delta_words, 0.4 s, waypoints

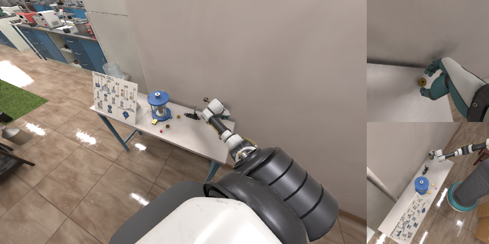R 263 677 591, 0 100 0, 81 0 58, 41, tips 15 19 124, 24 74 125, 6 74 126, -10 40 66, -21 39 59. Base. Head -35 50. Camera 714, 0 77 64, 100 0 0

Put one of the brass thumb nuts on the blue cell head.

R left 1 down 20 away 1 tipaway 0 open 1t500500500i500500500m500500500r500500500l500500500
